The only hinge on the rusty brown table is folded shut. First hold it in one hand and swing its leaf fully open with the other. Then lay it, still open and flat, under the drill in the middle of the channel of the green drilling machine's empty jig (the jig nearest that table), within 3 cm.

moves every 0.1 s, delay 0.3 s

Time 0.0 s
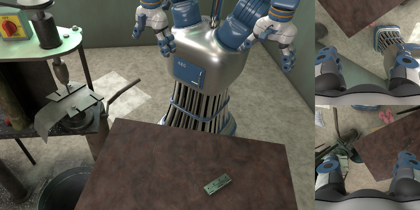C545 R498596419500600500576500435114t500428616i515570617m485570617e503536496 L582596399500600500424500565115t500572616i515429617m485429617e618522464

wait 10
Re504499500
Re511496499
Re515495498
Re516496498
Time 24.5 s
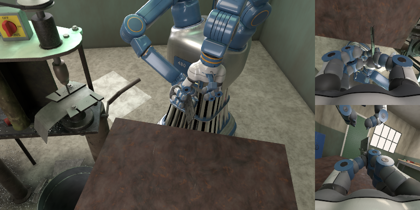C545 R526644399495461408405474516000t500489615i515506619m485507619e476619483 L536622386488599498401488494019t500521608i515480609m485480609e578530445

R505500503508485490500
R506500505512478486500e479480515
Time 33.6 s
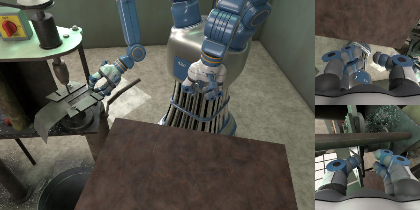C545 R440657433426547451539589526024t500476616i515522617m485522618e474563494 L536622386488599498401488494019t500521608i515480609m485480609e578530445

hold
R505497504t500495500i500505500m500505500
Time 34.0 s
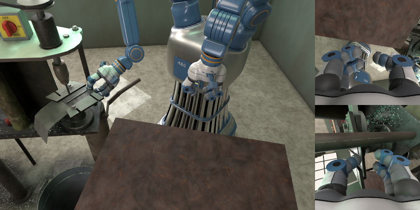C545 R439657431426547451539588526024t500476616i515522617m485522618e474564493 L536622386488599498401488494019t500521608i515480609m485480609e578530445

R530485511
R534483505
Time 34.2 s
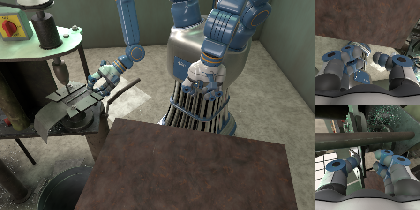C545 R440657432426547451539588526028t500474616i515524617m485524617e474563494 L536622386488599498401488494019t500521608i515480609m485480609e578530445

R534484499e518485494
R530487496
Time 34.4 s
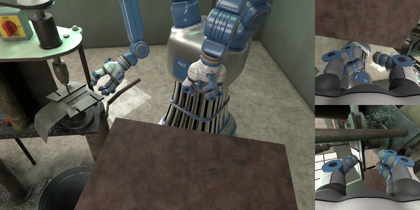C545 R445654435426547451539588526040t500468616i515530617m485531618e475560494 L536622386488599498401488494019t500521608i515480609m485480609e578530445

R524490495
R516493496
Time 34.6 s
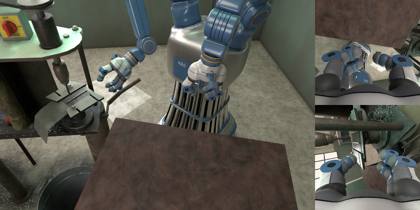C545 R453650435426547451539588526043t500466616i515532617m485532618e478557494 L536622386488599498401488494019t500521608i515480609m485480609e578530445

R511495497
hold
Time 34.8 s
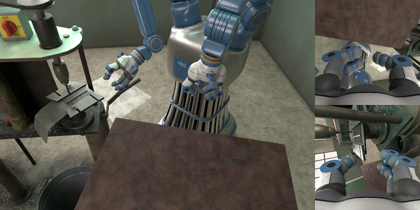C545 R458648434426547451539588526044t500466616i515533617m485533618e482554493 L536622386488599498401488494019t500521608i515480609m485480609e578530445

R502499500
hold
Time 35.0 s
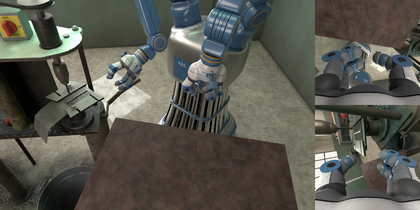C545 R462647433426547451539588526044t500466616i515533617m485533618e484553492 L536622386488599498401488494019t500521608i515480609m485480609e578530445

hold
hold
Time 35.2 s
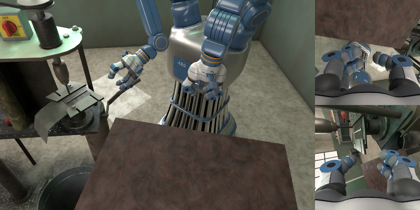C545 R463646433426547451539588526044t500466616i515533617m485533618e484553491 L536622386488599498401488494019t500521608i515480609m485480609e578530445

hold
hold
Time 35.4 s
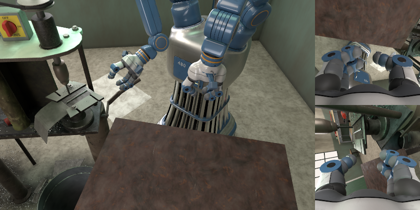C545 R463646433426547451539588526044t500466616i515533617m485533618e484553491 L536622386488599498401488494019t500521608i515480609m485480609e578530445

hold
hold
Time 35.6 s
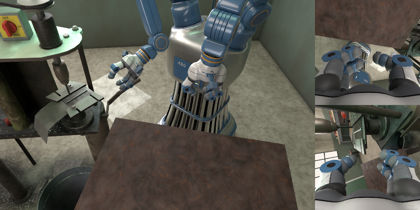C545 R463646433426547451539588526044t500466616i515533617m485533618e484553491 L536622386488599498401488494019t500521608i515480609m485480609e578530445

hold
hold
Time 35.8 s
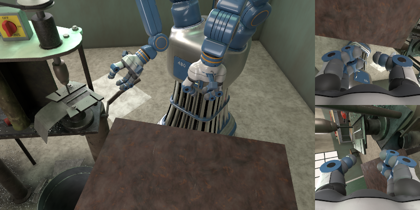C545 R463646433426547451539588526044t500466616i515533617m485533618e484553491 L536622386488599498401488494019t500521608i515480609m485480609e578530445

done
